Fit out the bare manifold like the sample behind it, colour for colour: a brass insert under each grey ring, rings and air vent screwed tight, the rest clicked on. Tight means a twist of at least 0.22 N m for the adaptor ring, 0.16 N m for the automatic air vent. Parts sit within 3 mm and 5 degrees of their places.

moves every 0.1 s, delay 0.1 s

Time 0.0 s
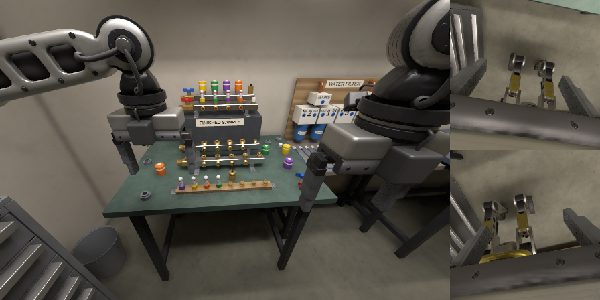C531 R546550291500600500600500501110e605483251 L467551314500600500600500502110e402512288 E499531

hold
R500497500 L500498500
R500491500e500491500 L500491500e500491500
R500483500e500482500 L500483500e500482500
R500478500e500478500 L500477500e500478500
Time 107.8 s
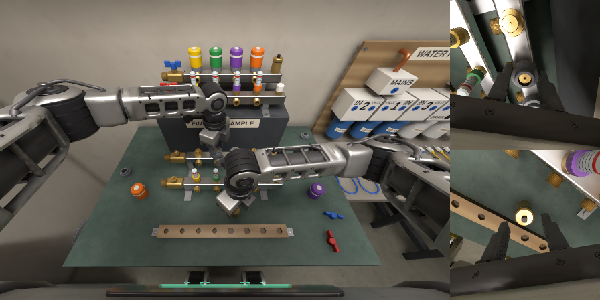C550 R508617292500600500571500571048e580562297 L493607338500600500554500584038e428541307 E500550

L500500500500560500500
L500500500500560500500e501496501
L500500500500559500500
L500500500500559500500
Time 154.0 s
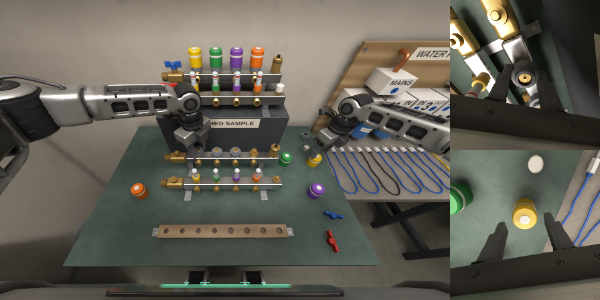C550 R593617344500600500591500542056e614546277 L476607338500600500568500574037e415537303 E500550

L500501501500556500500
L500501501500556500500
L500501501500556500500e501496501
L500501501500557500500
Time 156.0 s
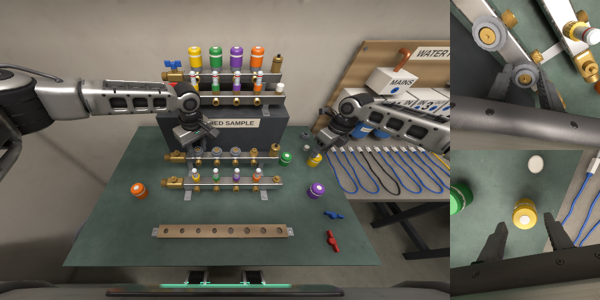C550 R593617344500600500591500542056e615546277 L476607338500600500423500436047e415533303 E500550

hold
L500500500500496500500
L500499500500475500500
L500498500500453500500
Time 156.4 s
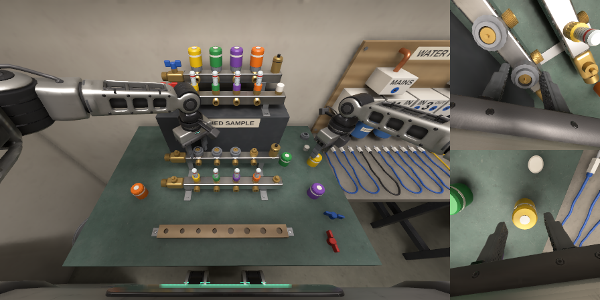C550 R593617344500600500591500542056e615546277 L476607338500600500425500434047e415534303 E500550

L500498500500443500500
L500500500500441500500e500498500
L500500500500441500500
L501500500500441500500
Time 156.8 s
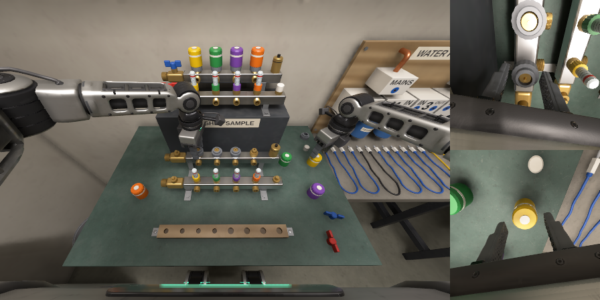C550 R593617344500600500591500542056e615546277 L475607338500600500494500400047e415534303 E500550

L500501500500440500500
L500500500500440500500e500501500
L500499500500441500500
L500499500500441500500
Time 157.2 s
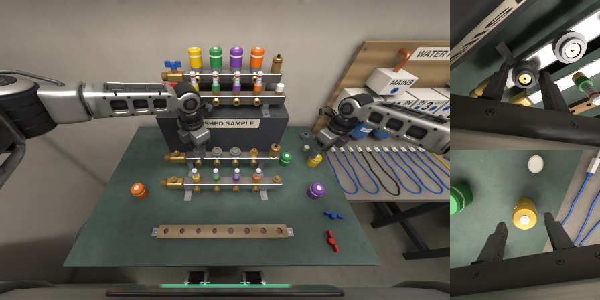C550 R593617344500600500591500542056e615546277 L476607338500600500575500434047e415535303 E500550

L500500500500441500500e500501500
L500501500500441500500
L500500500500441500500
L500500500500440500500e500500500
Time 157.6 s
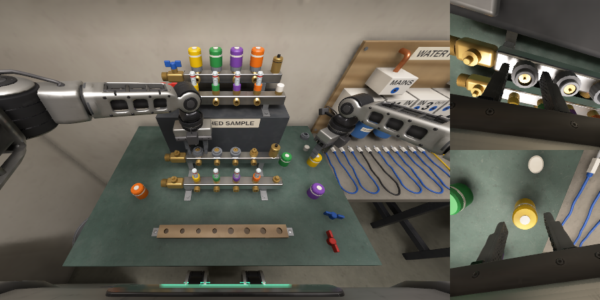C550 R593617344500600500591500542056e615546277 L476607338500600500599500516047e415536303 E500550

L500500500500440500500
L500500500501441500500
L500500500501441500500
L500500500500445500460e500501500
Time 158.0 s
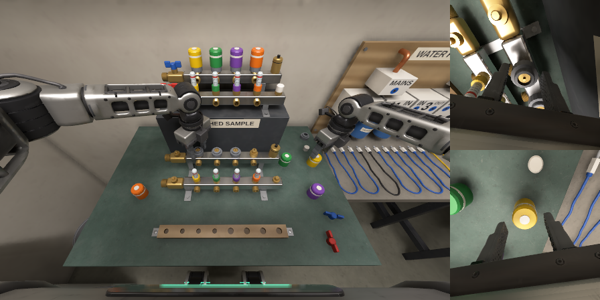C550 R593618344500600500591500542056e614546277 L476607338500600500549500587047e415537303 E500550

L500500500500465500460
L500500500500488500460
L500500500500498500490
L500500501500504500490
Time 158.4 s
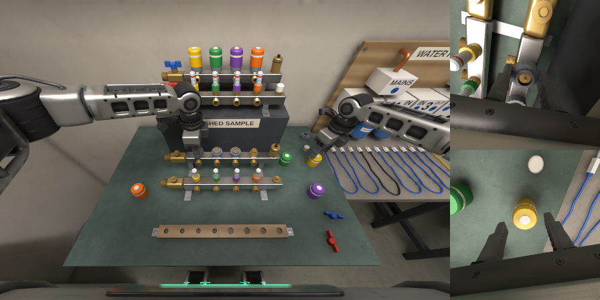C550 R593617344500600500591500542056e615546277 L476607338500600500498500600038e415537303 E500550

L501500501500525500490
L501500501500547500500
L500500500500558500500e501496501
L500500500500560500500
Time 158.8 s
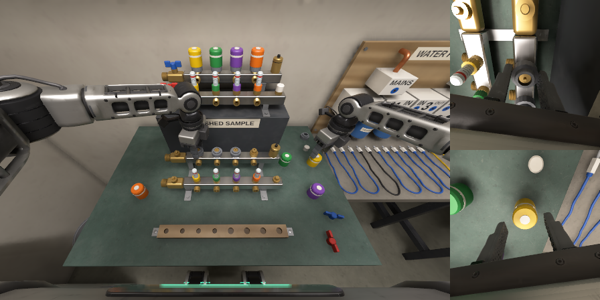C550 R593617344500600500591500542056e615546277 L476607338499600500533500595038e415538303 E500550

L500500500500560500500
L500500500500560500500e501497501
L500500500500560500500
L500500500499559500500
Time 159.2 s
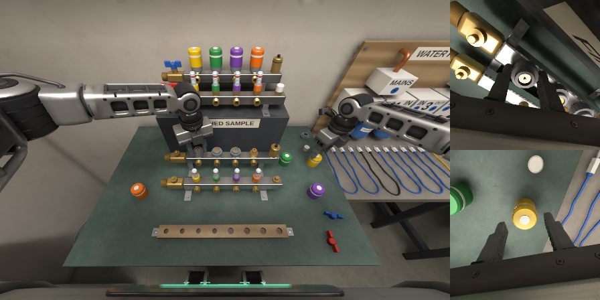C550 R593617344500600500591500542056e615546277 L476607338500600500594500533038e415536303 E500550

L500500500499559500500e500497500
L500500500500559500500
L500500500500560500500
L500500500500560500500e500499500
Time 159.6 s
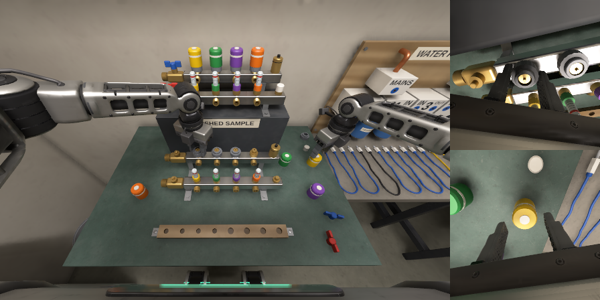C550 R593617344500600500591500542056e614546277 L476607338500600500585500447038e415535303 E500550

L500500500500559500500
L500500500500559500500e501496501
L500500500500560500500
L500500500500560500500
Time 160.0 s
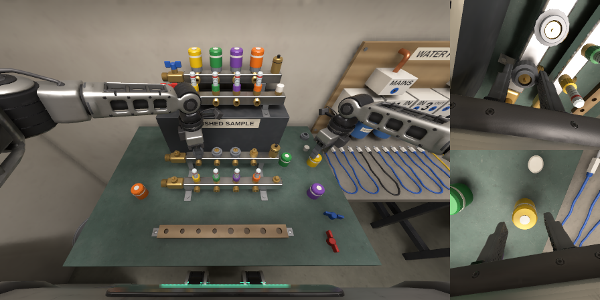C550 R593617344500600500591500543056e615546277 L476607338500600500511500401038e415534303 E500550

L500500501500559500500
L500500501500555501500e502496501
L500500501500535501500
hold
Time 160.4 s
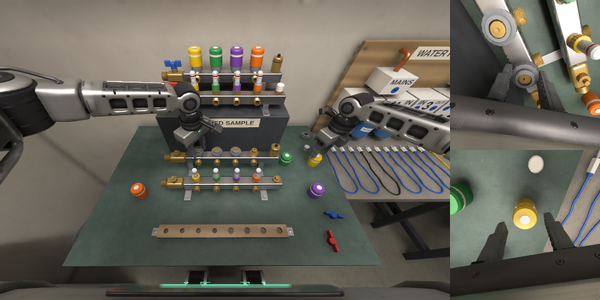C550 R593617344500600500591500542056e615546277 L476607338500600500431500427038e415534303 E500550

hold
L500500501500500500500
hold
hold
L500500501500500500510
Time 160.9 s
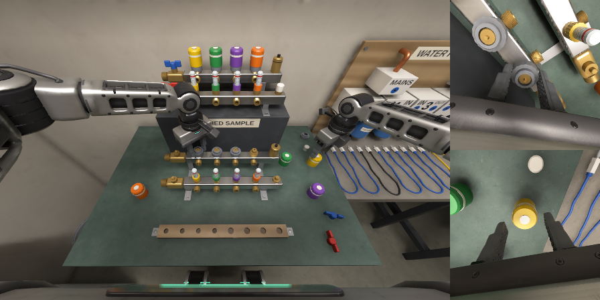C550 R593617344500600500591500542056e615546277 L476607338500600500423500436038e415533303 E500550

L500500501500500501509
hold
L500500500500499500500
L500500500500495500500
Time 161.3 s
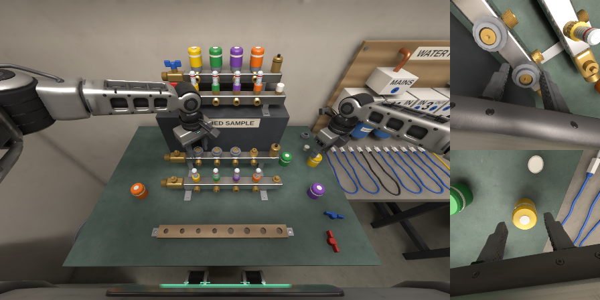C550 R593617344500600500591500542056e614546277 L476607338499600500423500436047e415533303 E500550

L500500500500475500500
L500500500500453500500
L500500499500443499500e498500499
L500500499500441499500
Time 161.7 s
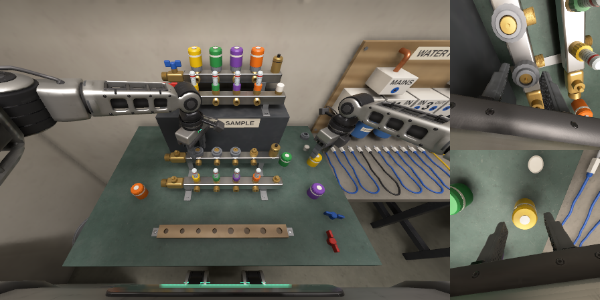C550 R593617344500600500591500542056e615546277 L476607338500600500462500408047e415534303 E500550

L500500500500440500500
L500501500500440500500e500502500
L500500500500441500500
L500499500500441500500
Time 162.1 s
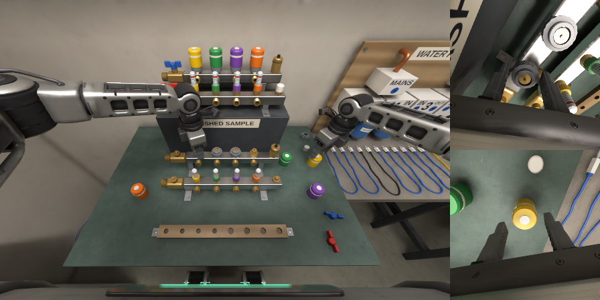C550 R593618344500600500591500542056e614546277 L476607338500600500548500412047e415535303 E500550

L500500500500441500500e500500500
L500500500500441500500
L500500500500441500500
L500500500500440500500e500501500
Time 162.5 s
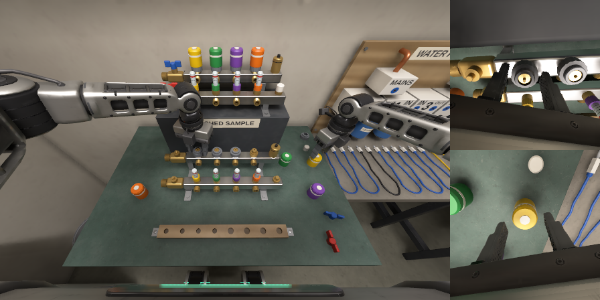C550 R593617344500600500591500542056e614546277 L476607338500600500598500483047e415535303 E500550

L500500500500440500500
L500500500500441500500
L500501500500441500500
L500500500501440500500e499502499
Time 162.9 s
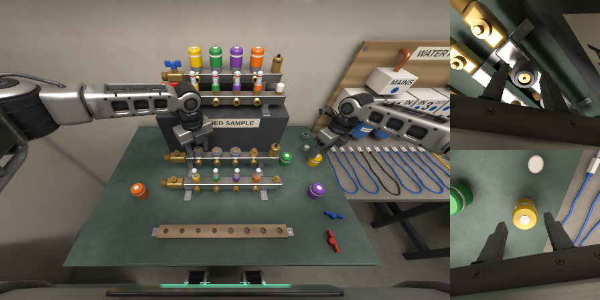C550 R593617344500600500591500542056e615546277 L476607338500600500575501566047e415537303 E500550

L500500500501440500500
L500500500500445500460e500500500
L500500500500466500460
L500499500500488500463
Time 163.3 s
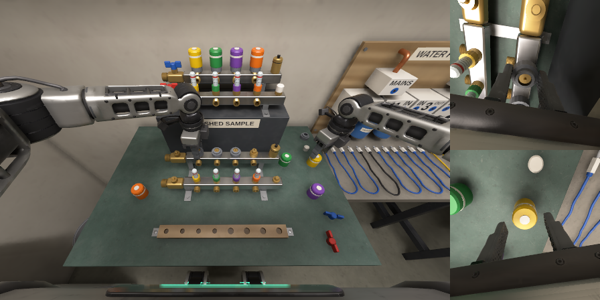C550 R593618344500600500591500543056e614546277 L476607338499600500502500600037e415538303 E500550

hold
L500499501501504500500
L500499501500525500500
L500500500500547500500
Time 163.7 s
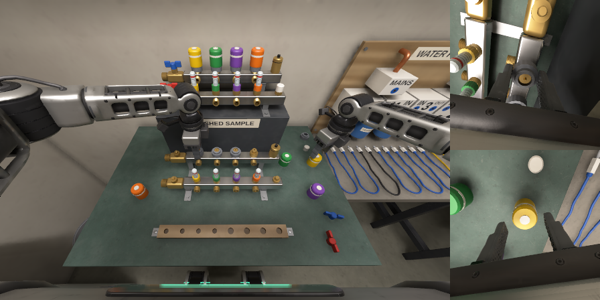C550 R593617344500600500591500542056e614546277 L476607338499600500505500600037e415538303 E500550

L500500500500558500500e499495500
L500500500500560500500
L500500500500560500500
L500500500500559500500
